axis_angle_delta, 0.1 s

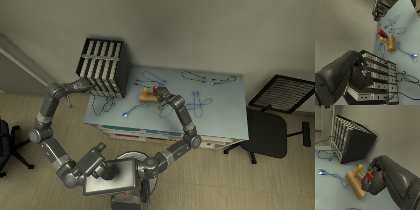R 510 -311 282, 18 31 -93, 89 36 29, 12, tips 17 28 106, 18 66 108, 6 43 75, -10 40 66, -22 39 59. L 580 108 362, 34 -11 -94, -27 94 -20, 12, tips 17 -28 106, 17 -66 108, 6 -44 74, -10 -40 66, -21 -39 60. Base. Camera 40 -257 1354, 35 -5 -93, -12 -99 1

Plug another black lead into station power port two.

right position: 0.0 0.1 0.0; gripper: 1.2; thumb: 0.0 -0.1 0.0; index: 0.0 0.0 0.0; middle: 0.0 0.0 0.0; ring: 0.0 0.0 0.0; little: 0.0 0.0 0.0
left position: 0.0 0.1 0.0; rotation: -0.99 0.09 0.06 0.1; gripper: 1.2; thumb: 0.0 0.0 0.0; index: 0.0 0.0 0.0; middle: 0.0 0.0 0.0; ring: 0.0 0.0 0.0; little: 0.0 0.0 0.0
base: 0.0 -1.5 0.4
